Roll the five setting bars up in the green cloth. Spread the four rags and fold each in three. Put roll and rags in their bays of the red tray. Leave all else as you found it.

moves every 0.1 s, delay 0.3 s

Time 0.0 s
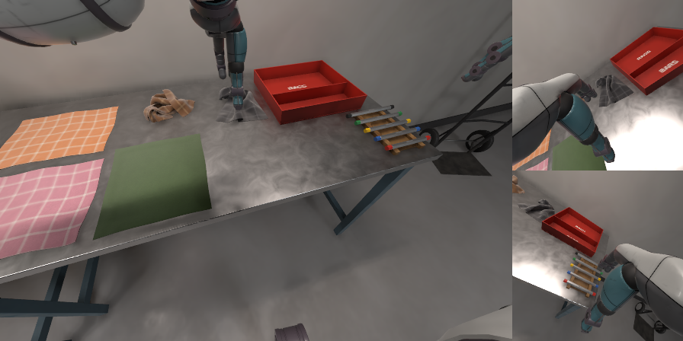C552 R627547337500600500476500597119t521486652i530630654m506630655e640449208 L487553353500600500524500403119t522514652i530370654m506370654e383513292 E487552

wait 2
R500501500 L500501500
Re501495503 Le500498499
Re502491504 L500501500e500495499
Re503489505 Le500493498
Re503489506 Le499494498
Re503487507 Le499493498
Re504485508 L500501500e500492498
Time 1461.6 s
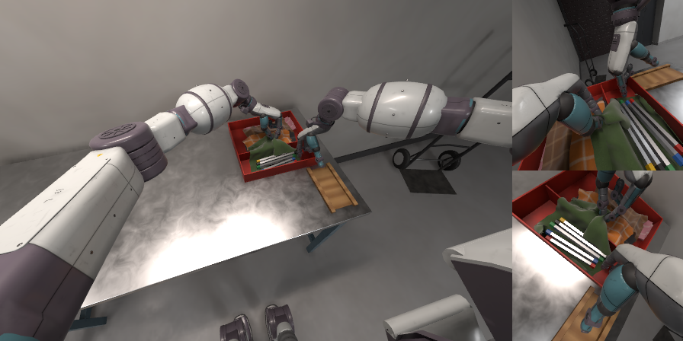C554 R557652373517586453460550577085t521486652i521629653m509554593e645559310 L520649405522594475407513466000t520452651i525434653m508444579e431580316 E486554

R500504499
R500503499
R500503499
hold
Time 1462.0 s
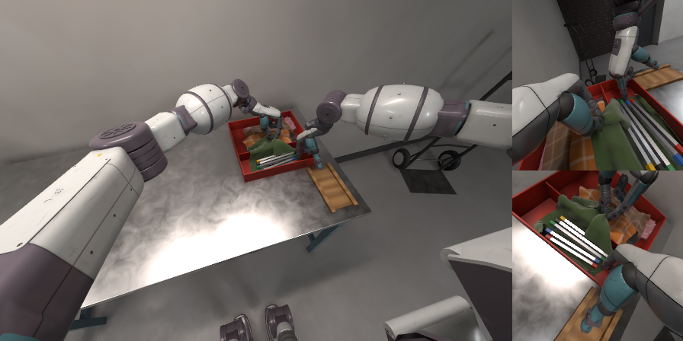C554 R556654372518586453460550577085t521486652i521629653m509554593e644560310 L520649404522594475407513466000t520452651i525434653m508444579e431580316 E486554

hold
R501502498
R501502497
R501502497i501500500
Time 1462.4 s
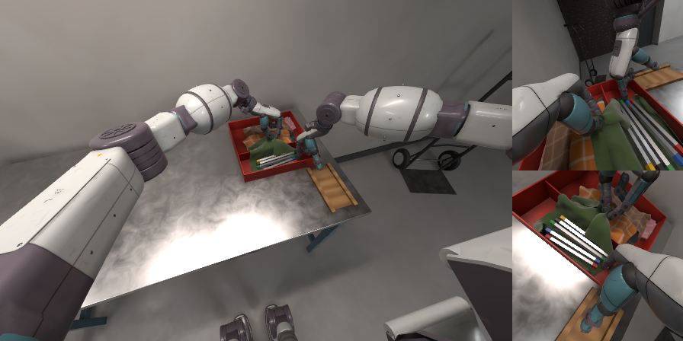C554 R556655372517587453460549577085t521486652i521629653m509554593e645560310 L520649405522594475407513466000t520452651i525434653m508444579e431580316 E486554

R501502496
R501502495
R502502495
R502502495
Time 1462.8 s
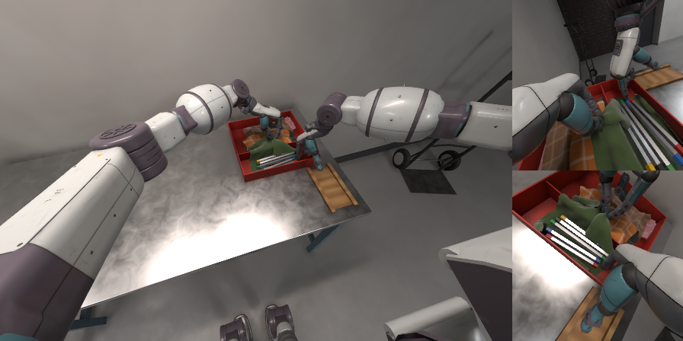C554 R556655372517587454460549578085t521486652i521630652m509554593e645560309 L520649405522594475407513466000t520452651i525434653m508444579e431580316 E486554

R502502495
R502502494i501498501
R502502494
R502502494i501497501
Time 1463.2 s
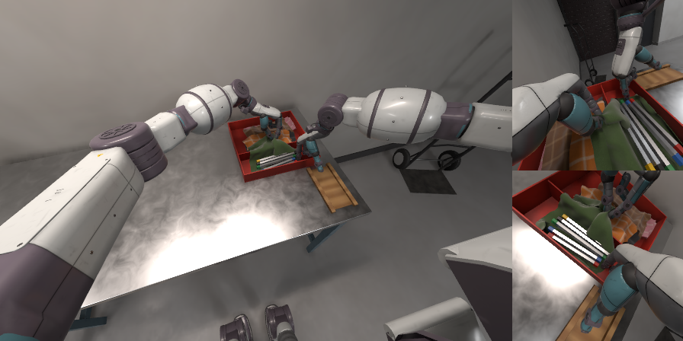C554 R556655370517587454460549578086t521486652i521631652m509554593e646560308 L520649405522594475407513466000t520452651i525434653m508444579e431580316 E486554

R502501495
R502501495i501497501
R501502495
R501502495
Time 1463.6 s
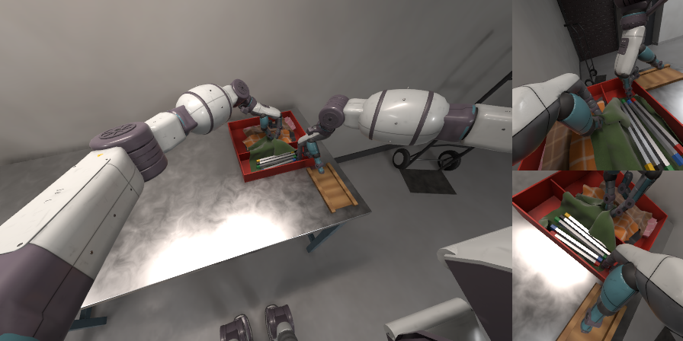C554 R557655368517587454460549578086t521486652i522631652m509554593e647560307 L520649405522594475407513466000t520452651i525434653m508444579e431580316 E486554

R501502495
R502502495i500498500
R502502496
R502502496
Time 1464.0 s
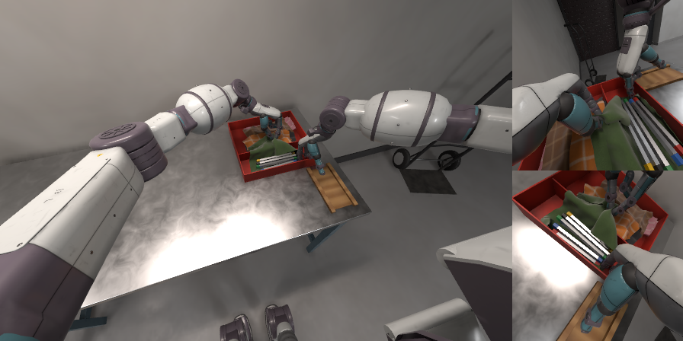C554 R557655367517587454460549578085t521486652i522629653m509554593e648559306 L520649405522594475407513466000t520452651i525434653m508444579e431580316 E486554

Ri500498501
R501501497i500496501
Ri500494502
R501501498i500493502
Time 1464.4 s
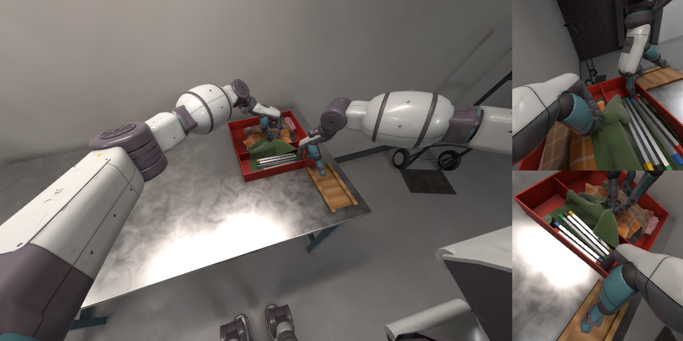C554 R558655365517587454460549578085t521486652i522629652m509554593e648559305 L520649405522594475407513466000t520452651i525434653m508444579e431580316 E486554

R501499499i499501500e499496502
R501497501i499505499
R500495502i499506498m499500500
R501494503i500503499
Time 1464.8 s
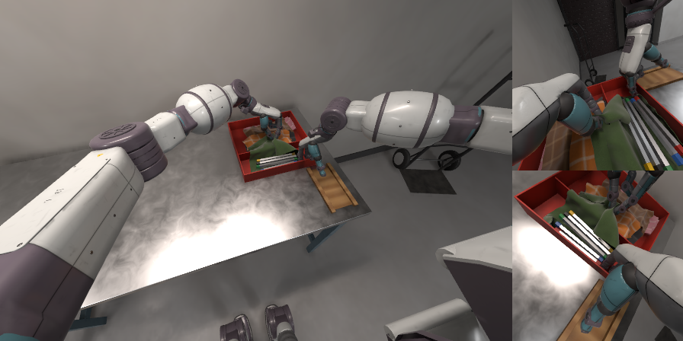C554 R558655365517587454460549577082t521486652i522624654m509554593e648559305 L520649404522594475407513466000t520452651i525434653m508444579e431580316 E486554

R501491504
R503489505
R504489506m501500500
R505488507
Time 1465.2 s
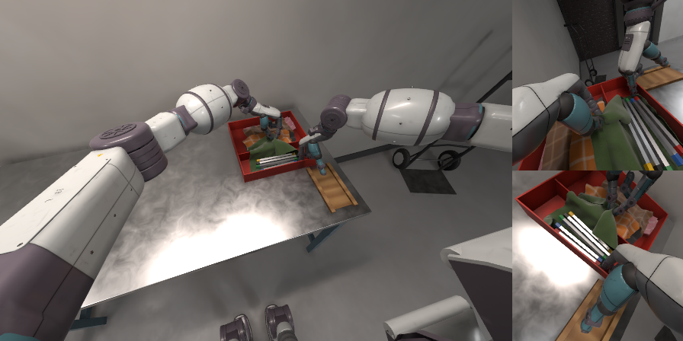C554 R558653365517587453460550577084t521487652i521627654m508554593e648558306 L520649405522594475407513466000t520452651i525434653m508444579e431580316 E486554

R505487506
R505488506
R504490505
R503492504
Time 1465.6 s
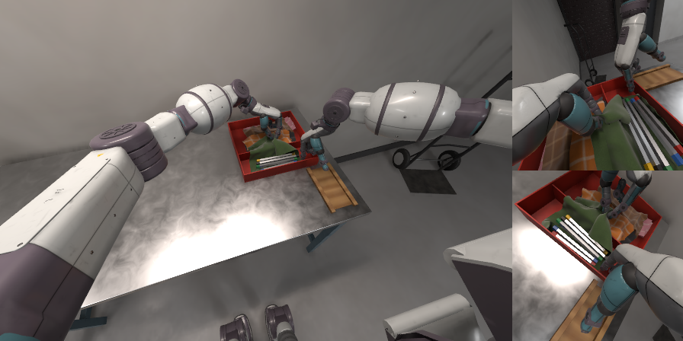C554 R559649367517587453460550577083t521487652i522626654m508554593e649556306 L520649405522594475407513466000t520452651i525434653m508444579e431580316 E486554

R502494503
hold
hold
R500500500
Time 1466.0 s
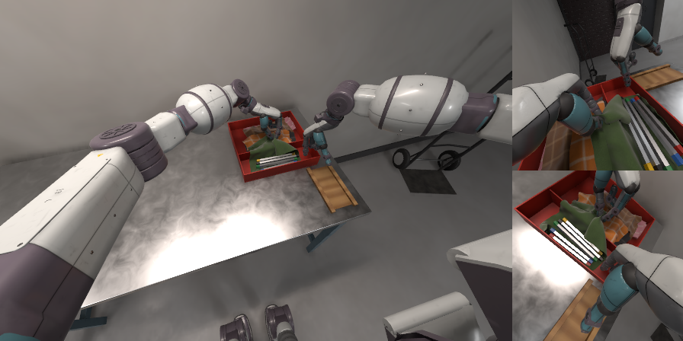C554 R561644370517587453460550577083t521486652i522626654m509554593e649555305 L520649405522594475407513466000t520452651i525434653m508444579e431580316 E486554

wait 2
L500498498
L501497496
L501495495501500501500
L501495494
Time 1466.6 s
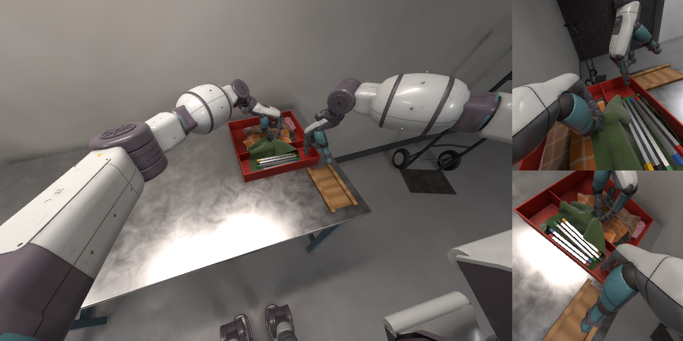C554 R561643370517587453460550577083t521486652i522626654m509554593e649555305 L520649405522594475407513466000t520452651i525434653m508444579e431580316 E486554

L502493492
L502493491500501501500
L502493491
L502493491500500501500
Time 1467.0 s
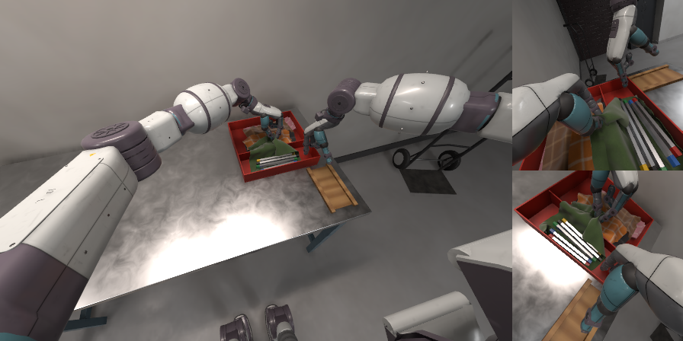C554 R561643370517587453460550577083t521486652i522626654m509554593e649555305 L521647402521595476407512466000t520452651i525434653m508444579e427579316 E486554

L501494491500500501500
L501494491501501501500
L502496490
L502497490500500501500
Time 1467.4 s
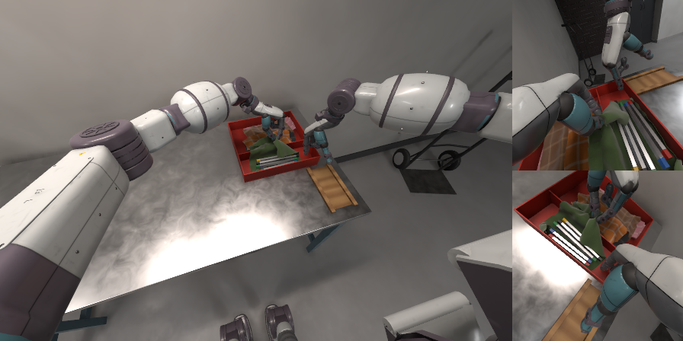C554 R561643370517587453460550577083t521486652i522626654m509554593e649555305 L522644399520595476406511466000t520452651i525434653m508444579e423577315 E486554

L501499491500500501500e492494500
L502500492
L502502491500501501500
L502501490
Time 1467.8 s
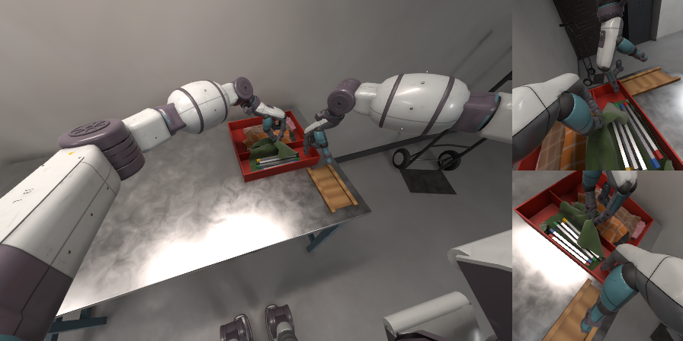C554 R561643370517587453460550577083t521486652i522626654m509554593e649555305 L522642395518596477406510467000t520452651i525434653m508444579e419576315 E486554

L502501490501501501500
L502503490
L501504490
L501504490500501501500
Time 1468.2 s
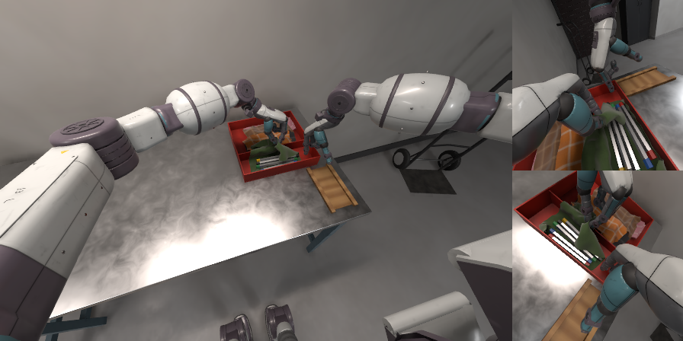C554 R561643370517587453460550577083t521486652i522626654m509554593e649555305 L523643391516596477406508468000t520452651i525434653m508444579e417575314 E486554

L501504490
L502504490
L502505491500500501500
L502505491
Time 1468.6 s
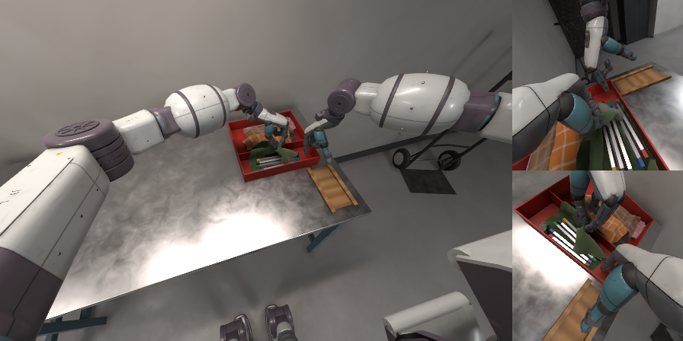C554 R561643370517587453460550577083t521486652i522626654m509554593e649555305 L523644387515596478405508469000t520452651i525434653m508444579e414575313 E486554

L501504492501501501500
L501505493
L501505494e497497500
L501506494500500501500e498497500
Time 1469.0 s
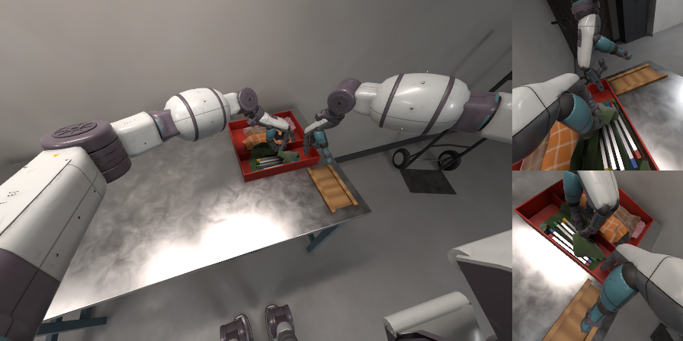C554 R561643370517587453460550577083t521486652i522626654m509554593e649555305 L524646383514597478405506469000t520452651i525434653m508444579e412575312 E486554

L501506494
L502507493501500501500
L501508494501500501500
L501508494501500501500
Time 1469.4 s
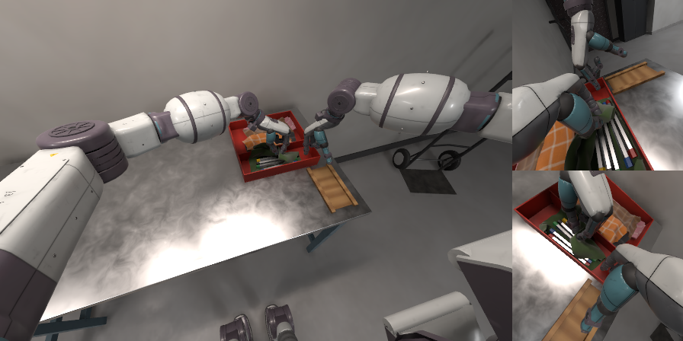C554 R561643370517587453460550577083t521486652i522626654m509554593e649555305 L525648380513597479405506470000t520452651i525434653m508444579e411575312 E486554

L501508495
L501508495500501501500
L501508495500501501500
L501508495501500501500
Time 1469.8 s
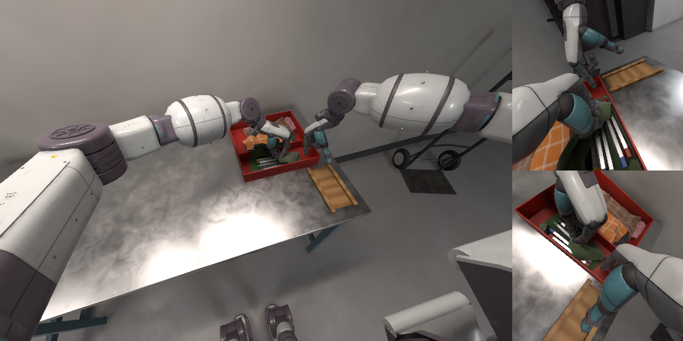C554 R561643370517587453460550577083t521486652i522626654m509554593e649555305 L525652378511597480405505470000t520452651i525434653m508444579e411576312 E486554

L501507496501500501500
L501505497
L501505498500500501500
L500504498
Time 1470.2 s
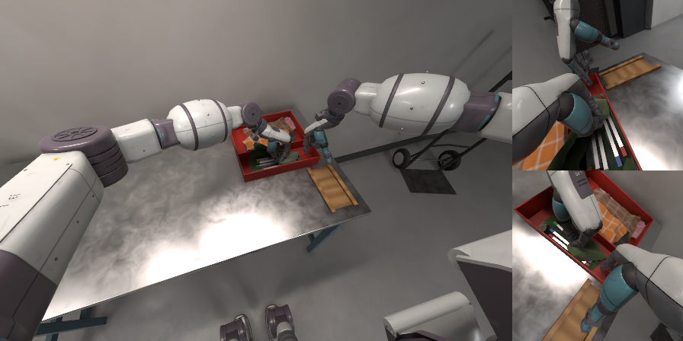C554 R561643370517587453460550577083t521486652i522626654m509554593e649555305 L525655376510598481405504470000t520452651i525434653m508444579e411577311 E486554

hold
hold
L500500500
hold
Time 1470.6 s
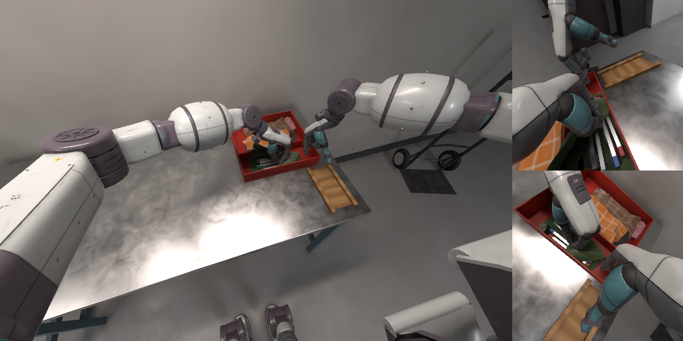C554 R561643370517587453460550577083t521486652i522626654m509554593e649555305 L526657375509598481405503470000t520452651i525434653m508444579e411578311 E486554

hold
L499500501
L498500502
L497501503
L497501504
L497501505
L497501506
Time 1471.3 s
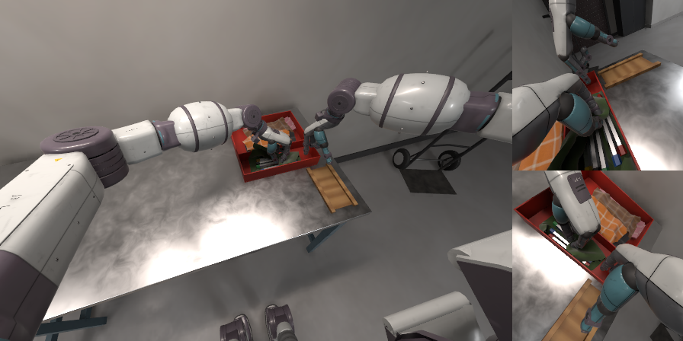C554 R561643370517587453460550577083t521486652i522626654m509554593e649555305 L525657375509598481404503470000t520452651i525434653m508444579e411578311 E486554

L496501505e501498501
L496501505e500497501
L496500505
L497501504
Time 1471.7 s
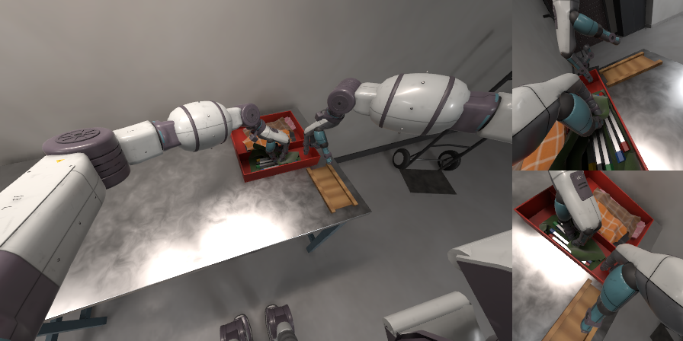C554 R561643370517587453460550577083t521486652i522626654m509554593e649555305 L524657377509598481404503470000t520452651i525434653m508444579e411579311 E486554

L498500503
L498500502t505473489i505526488
Lt504482493i503517492m500500502
Lt502499499i500500499m500501506
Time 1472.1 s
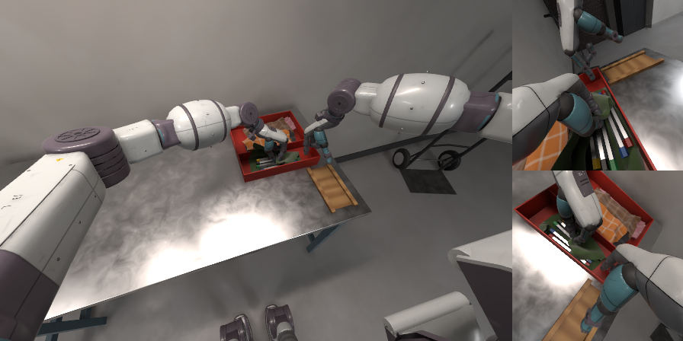C554 R561643370517587453460550577083t521486652i522626654m509554593e649555305 L522657379509598481404503470000t520452651i525434653m508444579e411578311 E486554

Lt501511501i498487501m500503510
Lt502513502i498485502m500501511
Lt501513502i498486502
Lt500506501i499495501
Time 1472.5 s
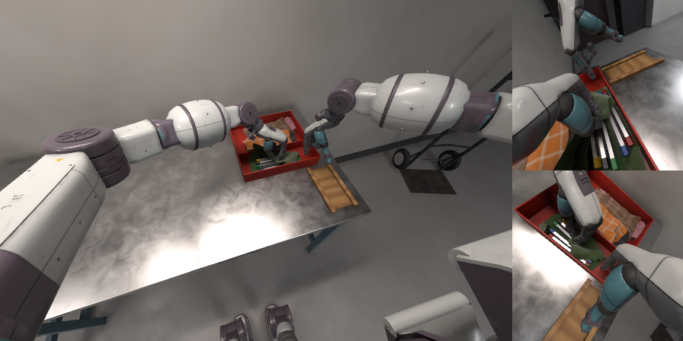C554 R561643370517587453460550577083t521486652i522626654m509554593e650555305 L522657380509598481404503470000t520452651i525433653m508445582e411578311 E486554

Lt500501500m500500502
Li500501500
Lm500500501
hold
